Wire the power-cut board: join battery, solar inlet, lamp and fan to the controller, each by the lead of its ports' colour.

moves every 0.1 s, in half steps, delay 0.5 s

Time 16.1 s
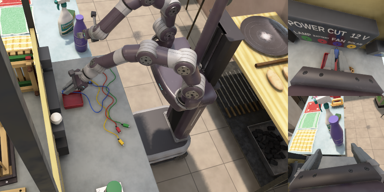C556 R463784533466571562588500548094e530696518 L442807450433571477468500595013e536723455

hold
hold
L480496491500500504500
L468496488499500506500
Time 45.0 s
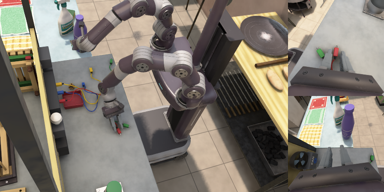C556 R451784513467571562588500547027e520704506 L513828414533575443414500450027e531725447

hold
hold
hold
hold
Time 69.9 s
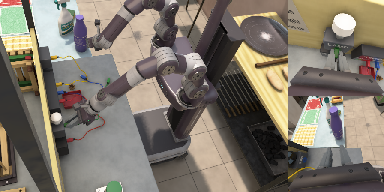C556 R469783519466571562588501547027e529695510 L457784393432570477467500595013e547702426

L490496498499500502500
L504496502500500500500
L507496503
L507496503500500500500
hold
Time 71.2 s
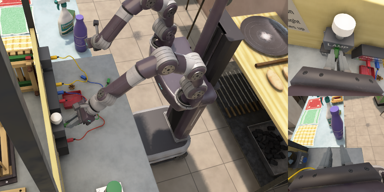C556 R468784519467571562588500547027e529694510 L457784393433570477467500595013e548701427

R536534468501518498500 L541468511
R553558447501528498500 L554462510
R564574432501536498500 L555472498501502498500
R571580426501540498500 L551486483502502496500
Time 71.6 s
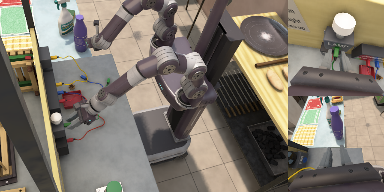C556 R468784519466571562588500547027e529695510 L458784393433570477467500595027e549701427

R572586420499542497500 L550498476503502497500
R566586422498542499500 L551506472
R558584427497542501500 L556516472
R545574437497538501500 L557524474
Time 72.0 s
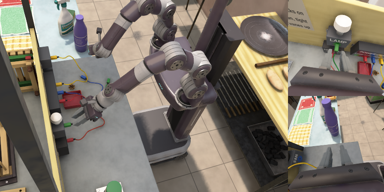C556 R475791512475571566593499536027e526700502 L465778395433570476467500594027e557695429

R525552456496526500500 L555528478
R512530477496514500500 L550526480497500501500
R506512492 L535518489
R501502498498502499500 L519510495
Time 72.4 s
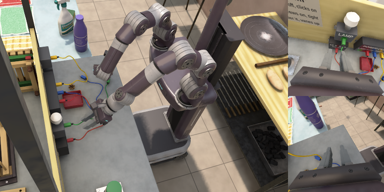C556 R490809495497570572600498506027e521716486 L476777390433571479468499595027e564693428

R499498502
L502500501
hold
hold
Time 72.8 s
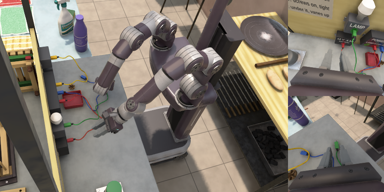C556 R496821485511570571599499486027e519729479 L488782384433571478469499595027e572698428

hold
hold
L500498504
R498498504 L500496504
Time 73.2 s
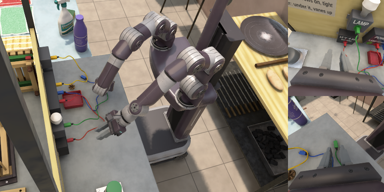C556 R496821484512570570599498485027e519729479 L490784383433571478469500595027e573699428

hold
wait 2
R504510511500498500500
R507520520
R506524527500498500500
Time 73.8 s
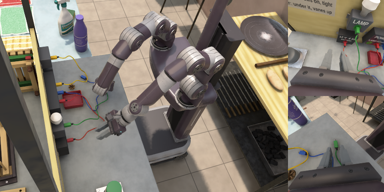C556 R496821484512570570599498485027e518729479 L490784384433571478469500595027e573699428

R503524528
R505522524
R505518519
R503512514
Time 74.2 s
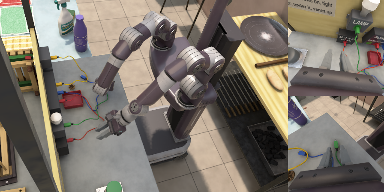C556 R496822485512570570599498485027e518729479 L490784384433571478469500595027e573699428

R502506510
R502502505
R502502505500500500473
hold
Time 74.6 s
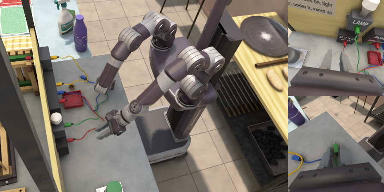C556 R497828491511570570599498486027e517731480 L490784384433571478469500595027e573699428

hold
hold
hold
hold
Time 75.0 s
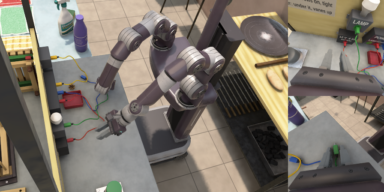C556 R497829492511570570599498486027e517732480 L490784383433571478469500595027e573699428

R500494504
R501484503499498502500
R499466493499490502500
R496452483500480500500
R489446469501464498500
R484448456500452500500
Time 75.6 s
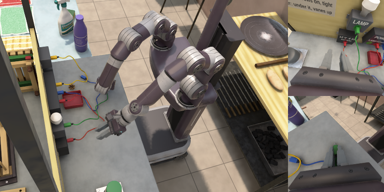C556 R497829492511570570599498486013e517732481 L490784383433571478469500595027e573699428

R478452445500446500500
R474456439500442500500
R471462437499442502500
R471466437497442501500
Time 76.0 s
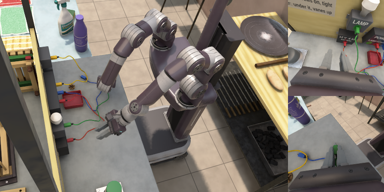C556 R496821489503571570600499498013e520726481 L490784384433571478469500595027e573699428

R468470434497442501500
R467472431499442502500
R464476432499442502500
R463478430497442501500
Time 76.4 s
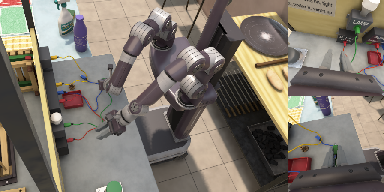C556 R491812477474571565592498538013e529719478 L490784384433571478469500595027e573699428

R460484431497442501500
R458488432499442502500
R453494432499442502500
R448498434498440499500
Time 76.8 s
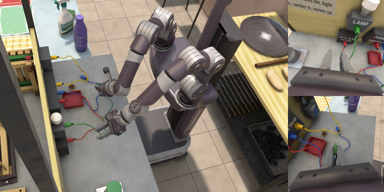C556 R483806462449572548568499574013e535715477 L490784384433571478469500595027e573699428

R443506436498440499500
R440512442499442502500
R442516453499448502500
R448516464497454501500
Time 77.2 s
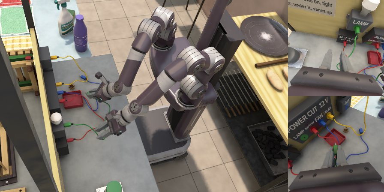C556 R475803449435572525536499593013e536714478 L490784384433571478469500595027e573699428

R465512480498470499500
R482506492500482500500 L503498503
hold
R499500502
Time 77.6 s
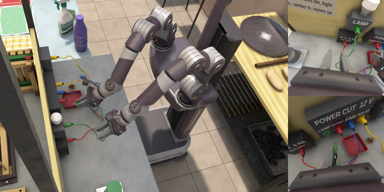C556 R462805433431572492487499599013e530716479 L490784384433571478469500595027e573699428

hold
hold
hold
hold
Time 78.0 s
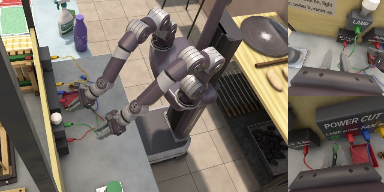C556 R455808428434572478467499595013e525719481 L490784384433571478469500595027e573699428

hold
R493496501
R487496501
R484496497
R484496497
R486496498
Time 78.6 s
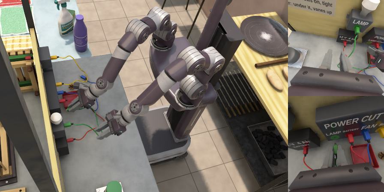C556 R455808428434572478468499595013e524719481 L490784384433571478469500595027e573699428

R488496497497500501500
R486496496
R484496497498500504500
hold
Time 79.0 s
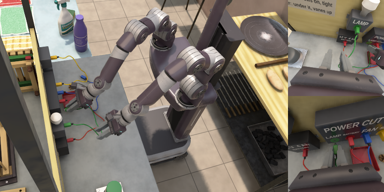C556 R452808427434572478468499595013e523720481 L490784384433571478469500595027e573699428

hold
hold
R478496495498500504500
R467496490498500506500
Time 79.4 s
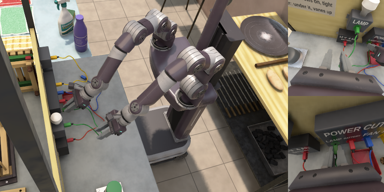C556 R449807426434572477468500595013e521721481 L490784384433571478469500595027e573699428

R471496492
R473496493
hold
hold
hold
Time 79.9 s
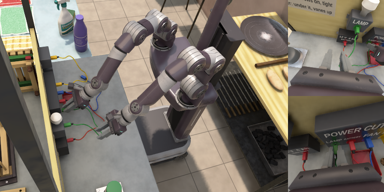C556 R449807426434571477467500595013e520722480 L491784384433571478469500595027e573699428

hold
hold
R475496493
R488498497498500504500
R504498502500500500500
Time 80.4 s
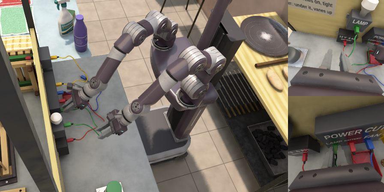C556 R448807426434572477467500594013e520723480 L491783384433571478469500595027e573699428

R507498503
hold
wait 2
R505498504501500498514
hold
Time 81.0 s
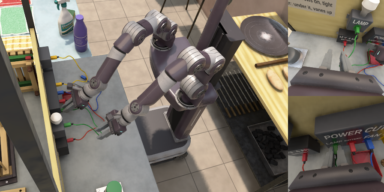C556 R448807426434572477467500594013e520722480 L490784384433571478469500595027e573699428

hold
hold
R503498503
R511492505
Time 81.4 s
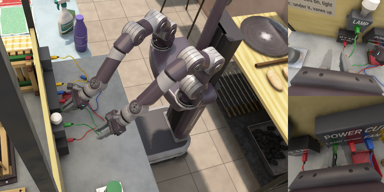C556 R448808426434571477467500595013e520722480 L490784384433571478469500595027e573699428

R522482510
R539468521498504499500
R555460535498508499500
R563468556501518498500
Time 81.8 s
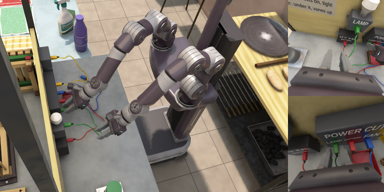C556 R448807426434572478467499594027e521722480 L490784384433571478469500595027e573699428

R564486578502530494500
R565504596501538492500
R569516608501542492500
R572526612501544492500
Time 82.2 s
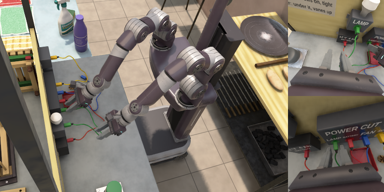C556 R453804428434572478468500595027e524717482 L490784384433571478469500595027e573699428

R569534613501544492500
R558546612501544492500
R546556611503544493500
R526562601501542494500
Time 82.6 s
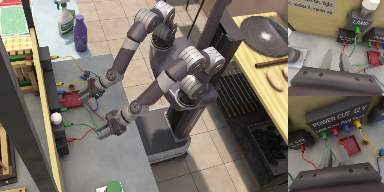C556 R467800443433574491487501599027e533707488 L490784384433571478469500595027e573699428

R507562584500534496500
R498546556500522496500
R499524528499512497500
R500510511
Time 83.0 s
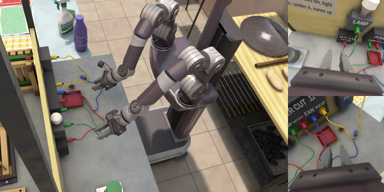C556 R481807467438577512519500598027e538705492 L490784384433571478469500595027e573699428

hold
R501498503
hold
R501500503500500500495
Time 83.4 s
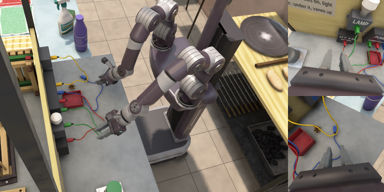C556 R484819484444579526541499591027e533711492 L490784384433571478469500595027e573699428

R495510507
R487520510
R484526511
R483526510
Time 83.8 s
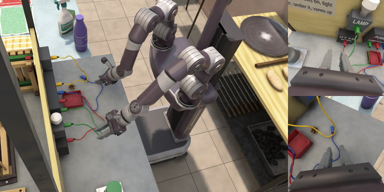C556 R483821486446580527544499590027e533712492 L490784384433571478469500595027e573699428

R484524511
R487518510
R491512507
R496506505
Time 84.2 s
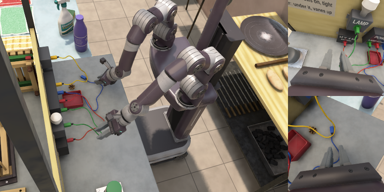C556 R481824487446580527544499590022e531714492 L490784384433571478469500595027e573699428

R499502502
R499502502500500500478
hold
hold
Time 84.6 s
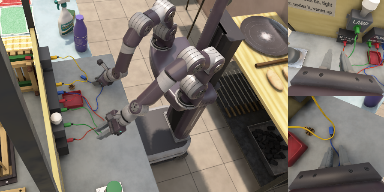C556 R478829489446580527544499590022e527719492 L490784384433571478469500595027e573699428

R500502500
hold
hold
R500502500500500500526
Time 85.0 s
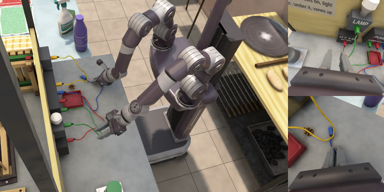C556 R478830489446580528544499590001e526719492 L490784384433571478469500595027e573699428

hold
hold
hold
R503500503
R508492501
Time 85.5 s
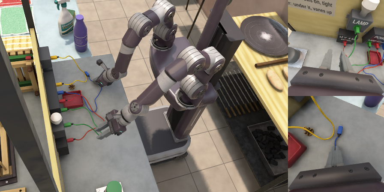C556 R478830489446580528544499590001e526719492 L490784384433571478469500595027e573699428

R517478496
R529458489
R538446484
R532454486
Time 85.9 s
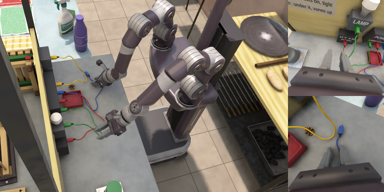C556 R477830488446579528544499590027e526720491 L490784384433571478469500595027e573699428

R521468492
R511484496
hold
hold
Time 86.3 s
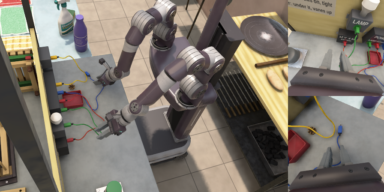C556 R481825487446580527544499590027e530715492 L490784384433571478469500595027e573699428

hold
R508492506500502500500
R510488511499508502500
R488490528500520504500
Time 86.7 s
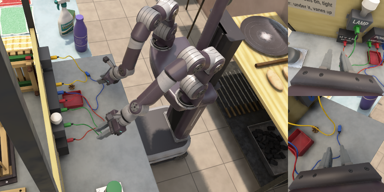C556 R486818485446579528544499590027e535709492 L490784384433571478469500595027e573699428

R461496544504530506500
R440510548505530504500
R431522544503526503500
R450522531503516503500
R474512515501508503500
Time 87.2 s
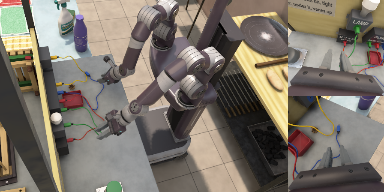C556 R487817485446579528545499589027e535709493 L490784384433571478469500595027e573699428

R491504507
hold
hold
hold
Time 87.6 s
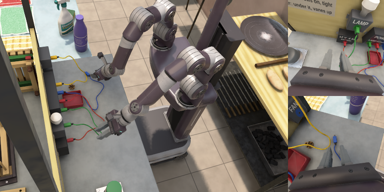C556 R475819494452577542564498577027e526713493 L490784384433571478469500595027e573699428

hold
R497510507500500500496
R492520514500498500500
R487524516
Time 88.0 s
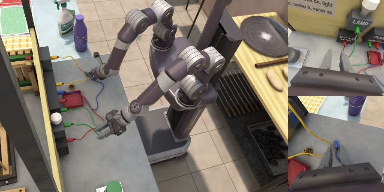C556 R472821496453576544567499574027e523716493 L490784384433571478469500595027e573699428

R486526518500498500500
R487524516
R490518513
R494512508
R495506507
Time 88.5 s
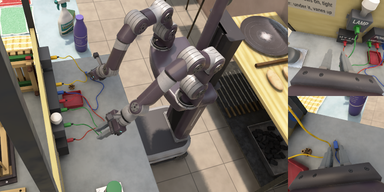C556 R471823498452576544566498575023e522718494 L490784384433571478469500595027e573699428

hold
R499502502500500500477
hold
R501502503
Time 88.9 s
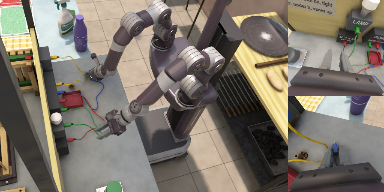C556 R468828500452576543566498575023e518722494 L490784384433571478469500595027e573699428

hold
hold
hold
R502492505
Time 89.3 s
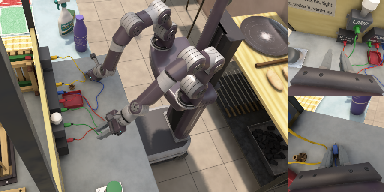C556 R467830501452576543566499576017e517723495 L490784384433571478469500595027e573699428

R504482506500498500500
R512462512501494498500
R525444524501486494500
R543432541503474488500
R552434555505464485500
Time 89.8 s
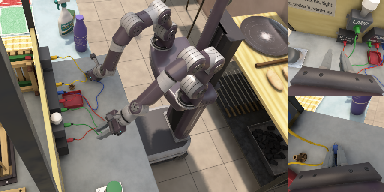C556 R467830501452576543565498576013e517723495 L490784384433571478469500595027e573699428

R536446559503456484500
R505462554502450486500
R458478543500446489500
R418492528500446496500
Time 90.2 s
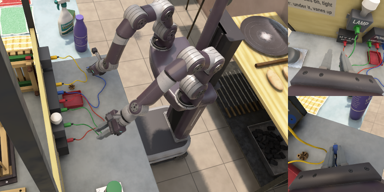C556 R470821505451578539559496581013e521715499 L490784384433571478469500595027e573699428

R392502508497450501500
R384506485495454507500
R389512454492458509500
R399514430488464512500
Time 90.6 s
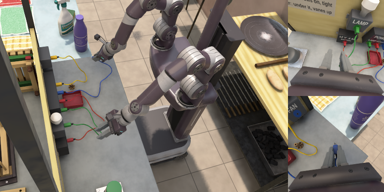C556 R474810516449583522526491596013e531700515 L490784384433571478469500595027e573699428

R413514423488470512500
R430510426488476512500
R453506447492484509500
R473500471495492507500
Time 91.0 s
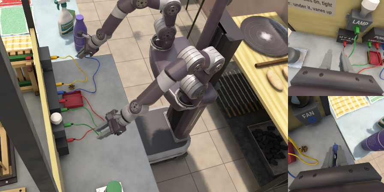C556 R451812515444583499490494599013e524706524 L490784384433571478469500595027e573699428

R490498487
hold
R501498498499500502500
hold
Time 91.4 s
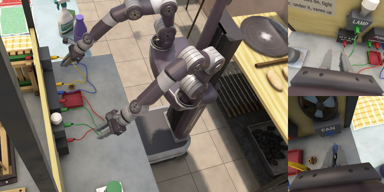C556 R435816502441579483472499596013e519723523 L490784384433571478469500595027e573699428

hold
hold
hold
R494498498
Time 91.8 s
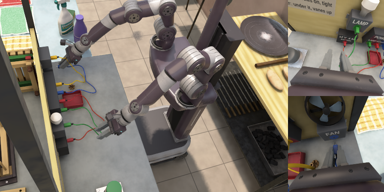C556 R431816498440577479468500595013e518727522 L490784384433571478469500595027e573699428

R487498494
R485498494
R487498494
R489498495
R488498497
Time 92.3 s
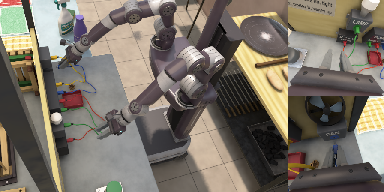C556 R431816498439577479468500595013e518728522 L490784384433571478469500595027e573699428

R486496496499500502500
R485496495498500504500
R485494495
R488496497498500504500
